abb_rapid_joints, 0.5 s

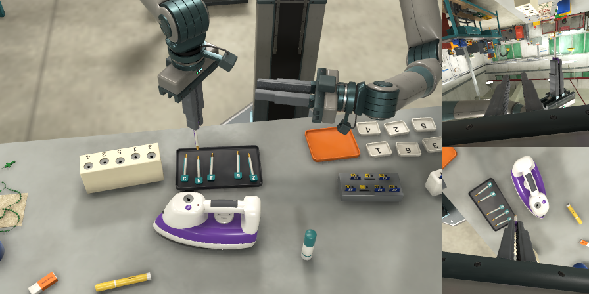R joints 111 32 -113 72 -69 85 -20, 723 -271 1151, -2 1 -100, 82 -57 -2, 5. L joints 47 14 -41 85 116 -60 -63, 616 -129 1142, -15 -99 -2, 99 -15 0, 24. Torso joints 798. Camera 1455 -178 1916, -65 -4 -76, -3 100 -2
T_ROB_R: MoveAbsJ [110.6,32.1,-113.2,71.9,-68.8,84.9,-20.2], vmax, fine, tool0;
T_ROB_R: g_MoveTo 5.0;
T_ROB_L: MoveAbsJ [47.0,14.2,-41.1,84.9,116.2,-60.2,-63.4], vmax, fine, tool0;
T_ROB_L: g_MoveTo 23.7;
Set_torso [797.5];

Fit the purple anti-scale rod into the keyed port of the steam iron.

T_ROB_R: MoveAbsJ [102.3,23.4,-114.1,47.9,-68.8,83.7,-18.9], vmax, fine, tool0;
T_ROB_R: g_MoveTo 0.0;
T_ROB_L: MoveAbsJ [47.0,14.2,-41.0,85.0,116.3,-60.3,-63.4], vmax, fine, tool0;
